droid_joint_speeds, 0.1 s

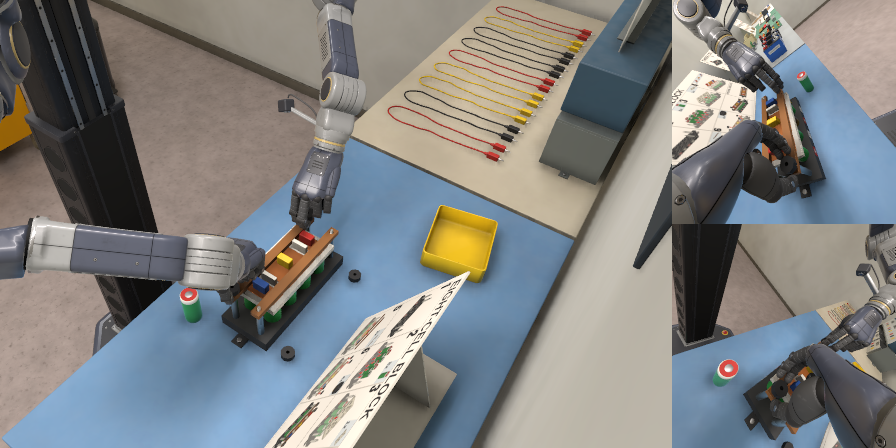R joints 45 75 -109 85 115 -63 -87, 403 -122 115, 0 -1 -100, -42 91 0, 31, tips 14 24 124, 24 70 125, 6 70 125, -10 41 64, -22 39 59. L joints 55 67 -108 100 86 -46 -39, 405 99 115, 0 1 -100, -19 98 1, 31, tips 15 -24 125, 23 -70 126, 6 -70 125, -10 -40 65, -21 -39 59. Torso joints 722. Base. Camera 829 -519 889, -34 59 -73, 83 55 5

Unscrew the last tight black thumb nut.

[0.50, 0.17, -0.37, 0.78, -0.62, 1.31, 1.80, 0.68, 0.000, 0.000, 0.000, 0.000, 0.000, 0.000, 0.000, 0.000, 0.000, 0.000, 0.000, 0.000, 0.000, 0.000, 0.000, -0.54, -0.01, 0.36, -0.72, 0.83, -1.05, -1.84, 0.68, 0.000, 0.000, 0.000, 0.000, 0.000, 0.000, 0.000, 0.000, 0.000, 0.000, 0.000, 0.000, 0.000, 0.000, 0.000, -0.005, 0.000, 0.000, 0.00]
